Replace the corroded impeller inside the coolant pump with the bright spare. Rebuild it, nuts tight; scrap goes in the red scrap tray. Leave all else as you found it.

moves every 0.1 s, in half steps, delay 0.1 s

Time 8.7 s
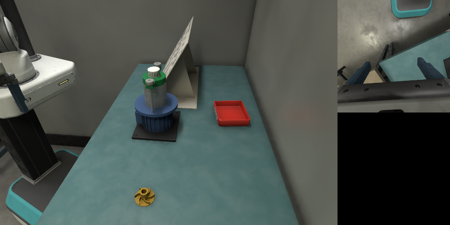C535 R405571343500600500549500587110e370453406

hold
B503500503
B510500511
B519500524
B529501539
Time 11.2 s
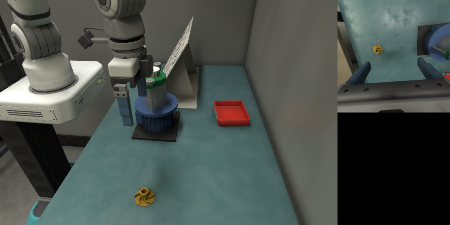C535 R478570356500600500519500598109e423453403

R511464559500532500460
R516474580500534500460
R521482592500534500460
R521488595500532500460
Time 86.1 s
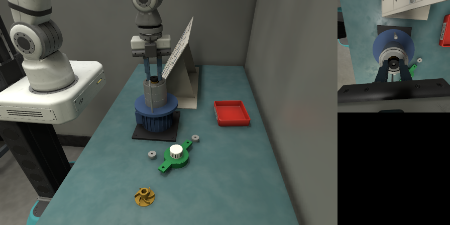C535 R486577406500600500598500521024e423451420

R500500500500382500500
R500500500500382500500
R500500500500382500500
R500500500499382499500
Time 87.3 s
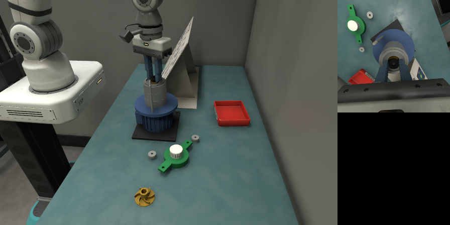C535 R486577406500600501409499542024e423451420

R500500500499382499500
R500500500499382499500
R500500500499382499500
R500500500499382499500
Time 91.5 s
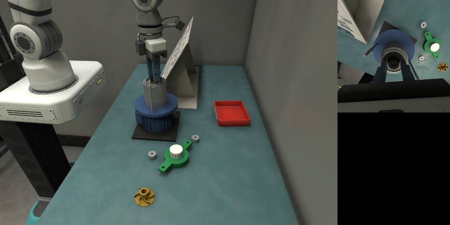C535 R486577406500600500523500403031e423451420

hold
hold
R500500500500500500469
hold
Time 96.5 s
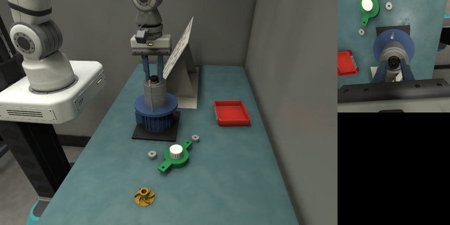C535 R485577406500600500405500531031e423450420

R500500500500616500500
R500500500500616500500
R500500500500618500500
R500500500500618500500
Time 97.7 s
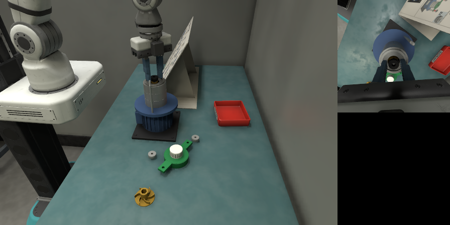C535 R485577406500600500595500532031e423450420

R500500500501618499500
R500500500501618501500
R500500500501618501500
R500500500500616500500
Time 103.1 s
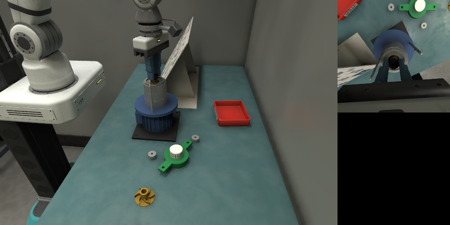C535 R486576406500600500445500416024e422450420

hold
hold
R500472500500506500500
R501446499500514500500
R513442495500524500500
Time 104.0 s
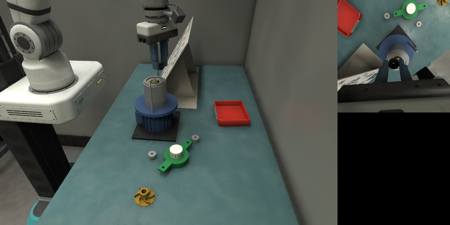C535 R494569404500600500423500436024e424451419

R567568480500538500500
R563574482500538500500
R562576483500538497500
R560580485500538497500
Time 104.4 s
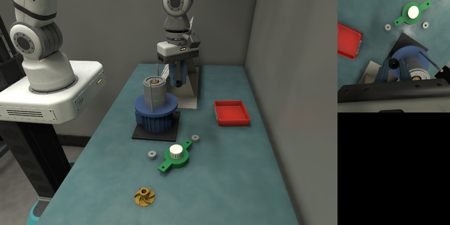C535 R507584400499600500409500459024e443459415

R557580485499538499500
R556582483500536500500
R555582485500536500500
R552584485500538497500
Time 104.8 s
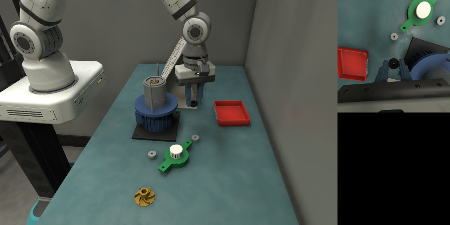C535 R519600396499600500401499484024e460472410

R548584487500538497500
R541580488499538499500
R534574490500536500500
R520558493500524500500
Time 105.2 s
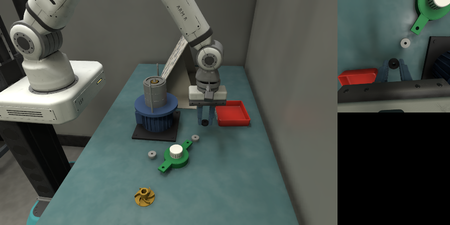C535 R528617394499600500401499511024e472485407

R506538497501512499500
R500516500
R499504501499502499500
hold
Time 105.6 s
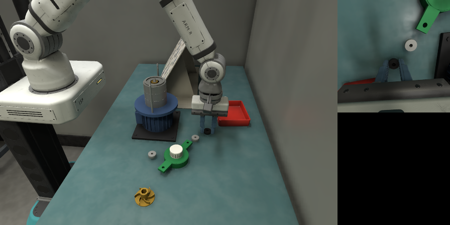C535 R528622393500600500401500517024e474489407

R500502500500500500500
hold
hold
R499502499500500500510
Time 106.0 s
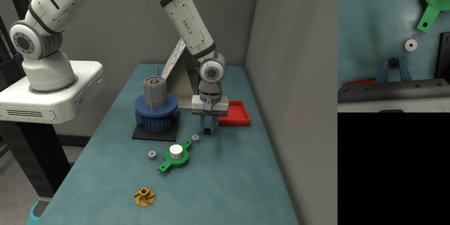C535 R529622393500600500401500517024e474489407

R499502499500500500508
hold
hold
R500494500
R499466501
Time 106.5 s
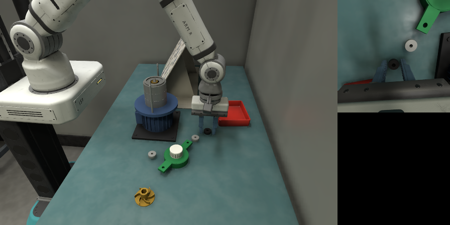C535 R528623393500600500401500517032e474489406

R499434501
R496406502
R490392502500500500540
R479388505500498500540
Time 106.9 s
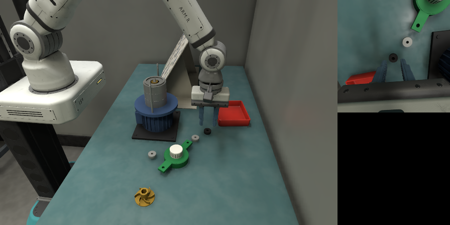C535 R528608393500600500401500517032e466478409

R466390510500498500540
R452396513500498500540
R440406518500500503539
R426418522500500503500
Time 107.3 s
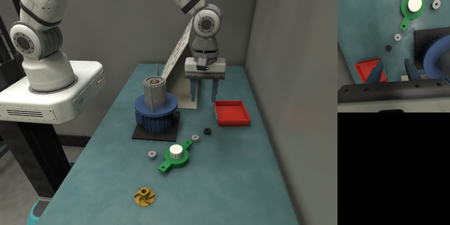C535 R520586396501600500401501515060e450464413

R415428525
R405440527500498500500
R401456529
R401480529
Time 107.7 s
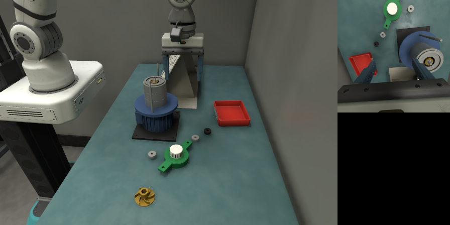C535 R503572401501600500401501515085e430453418

R408502527
R433532520
R462554512
R486556503
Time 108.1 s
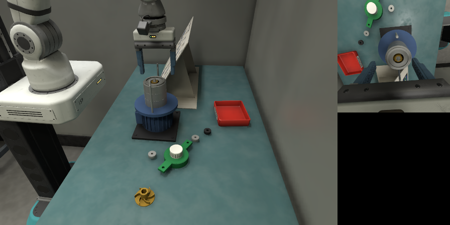C535 R486575406501600500401501515085e423450420

R496542502
R499522501500498500500
R500508500
hold
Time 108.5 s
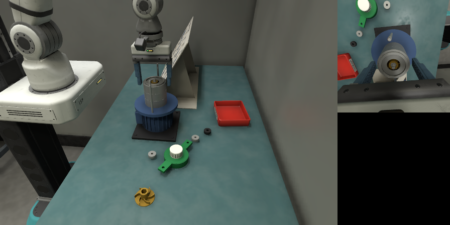C535 R485582407500600500401500514085e427452419

R500498500500500500460
R500500500500500500460
R500500500500500500460
R500500500500500500460
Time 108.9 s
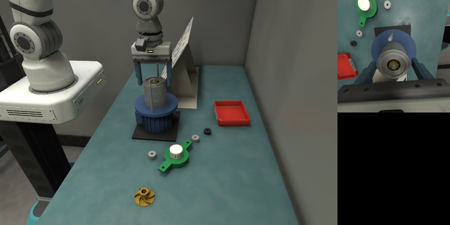C535 R485582406500600500401500514075e427452419

R500500500500500500490
R500498500500500500490
R500498500500500500490
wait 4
R500468500
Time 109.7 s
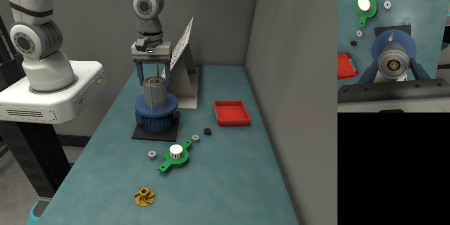C535 R486582406500600500401500514073e427452419

R499434499
R497408497
R495404490
R490422466
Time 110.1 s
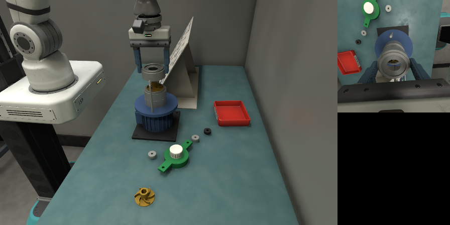C535 R485566406500600500401500514073e415448421

R482448437
R472480412
R467504397
R467528394
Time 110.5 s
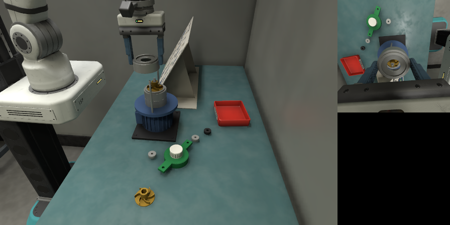C535 R480560390500600501401500514073e410447419

R468544395
R472560404
R472572412
R475584423
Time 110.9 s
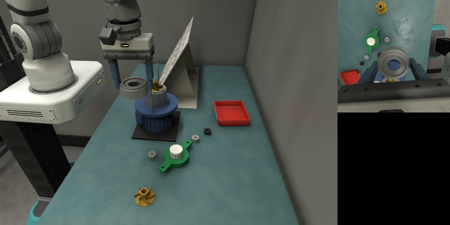C535 R474571370500600501401500514073e417450410

R480594433
R485604445
R485610457
R490614469
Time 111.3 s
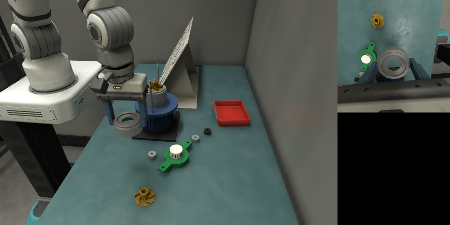C535 R470591359500600501401500514073e429457395

R493614478
R497610486
R497600492
R499576499
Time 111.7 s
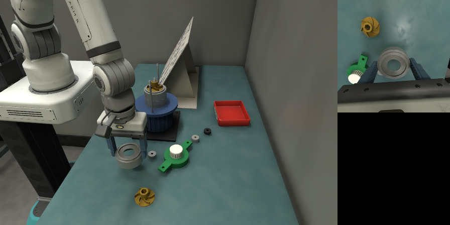C535 R469613355500600500401500514073e441469381

R500550500
R500524500
hold
hold
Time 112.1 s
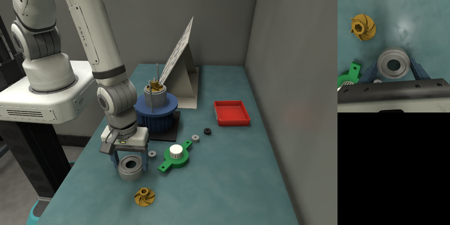C535 R469620355500600500401500514073e445474378

R499502501500500500512
hold
hold
hold
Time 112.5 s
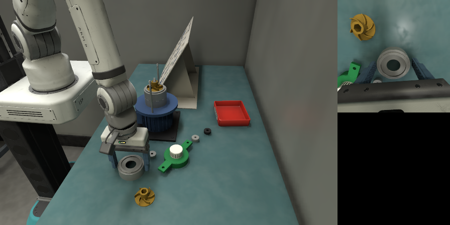C535 R469620355500600500401500514085e445474378

R500494500
R500468500
R500436500
R502408504
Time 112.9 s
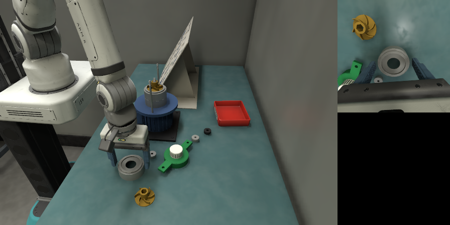C535 R469614355500600500401500514085e442470381

R503394511500500500460
R507392522500500500460
R509394535501500501460
R515400549501500501460
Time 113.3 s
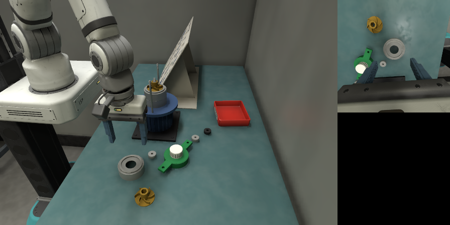C535 R470593359500600500401500514067e430458395

R518406560500500500463
R522416571
R525426580
R528436588
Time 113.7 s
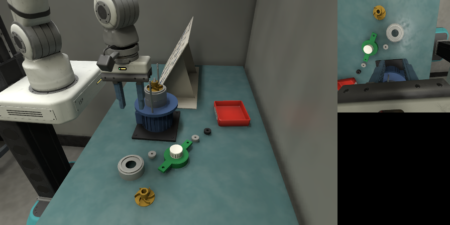C535 R474575373500600499401500514031e419450410

R530446595
R531460599
R534474602
R533500598
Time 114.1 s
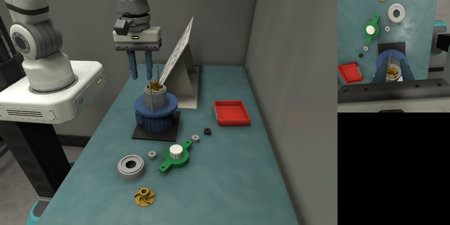C535 R481566393500600499401500514030e413448419

R527528587
R520560559
R513576533503500500500
R506568514
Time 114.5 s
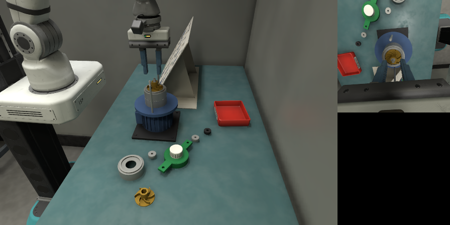C535 R485576406500600499401500514030e422450420

R502546504
R500522500
hold
hold
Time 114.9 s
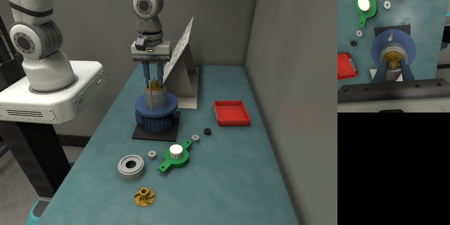C535 R485582406500600500401500514030e427452419

R500500500500500500470
hold
hold
hold
hold
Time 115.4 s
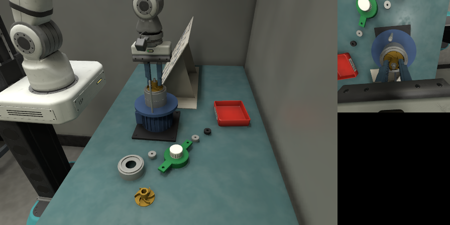C535 R485582406500600500401500514022e427452419

hold
R500468500
R500436500
R497416500
R503422497
